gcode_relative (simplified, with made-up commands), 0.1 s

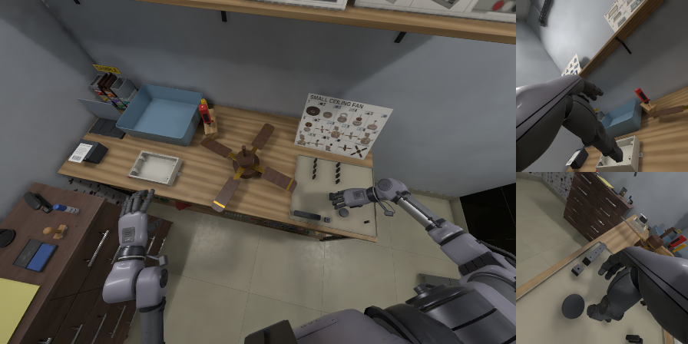R 265 -469 93, -2 2 -100, 32 95 2, 60, tips 15 9 124, 24 84 125, 5 84 125, -14 85 122, -36 84 110. L 448 280 328, 70 -13 -71, -70 12 -71, 96, tips 15 12 123, 26 -105 124, 5 -106 125, -16 -106 122, -40 -102 103. Base. Head -18 66. Camera 217 -19 915, 39 -13 -91, -31 -95 0

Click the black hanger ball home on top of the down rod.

T1 G91 G1 X-6.0 Y-4.8 Z-8.6 A-0.4 B-0.4 C1.1 S60.4
